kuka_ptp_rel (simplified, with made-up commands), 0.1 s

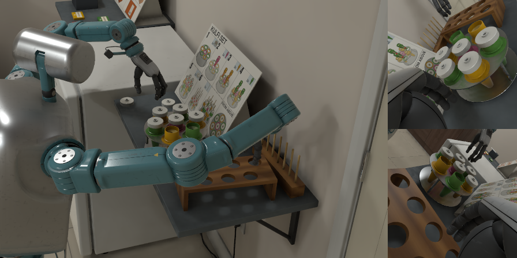R joints 123 40 -85 45 126 -102 -77, 630 -314 132, 0 0 -100, -3 100 0, 48, tips 15 15 124, 21 78 125, 4 78 125. L joints 123 54 -81 112 103 -68 4, 532 151 124, 0 0 -100, -55 84 0, 59, tips 15 -10 125, 22 -84 126, 4 -84 126. Torso joints 111. Base. Camera -169 -1404 1055, 42 74 -53, 88 -48 3

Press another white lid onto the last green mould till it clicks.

L: PTP_REL {A1 -1.80, A2 3.38, A3 0.84, A4 -0.24, A5 1.82, A6 -0.42, A7 -5.55}
L: GRIP(58.8)
